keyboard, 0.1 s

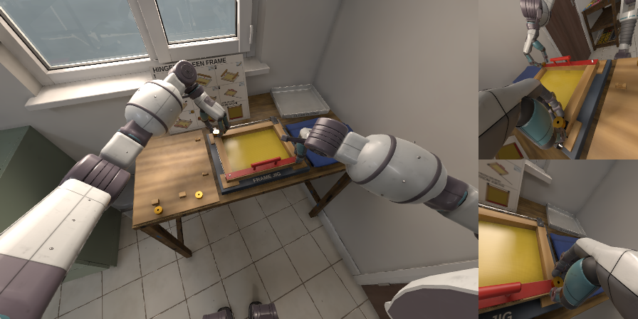R 240 562 435, -1 100 0, 33 1 94, 22, tips 22 36 153, 34 78 155, 9 79 155. L -104 563 572, 1 100 1, -94 1 35, 21, tips 21 -37 153, 34 -79 155, 9 -78 154. Base. Head -8 54. Camera 641, 0 81 59, 100 0 0

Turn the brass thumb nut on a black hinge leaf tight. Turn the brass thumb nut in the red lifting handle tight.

R> d1 s1 q11 z4 thumb -1 -2 0 index 1 3 0 middle 0 2 0 L> f1 q11 z4 thumb 1 1 0 index 0 -2 0 middle 0 -2 0
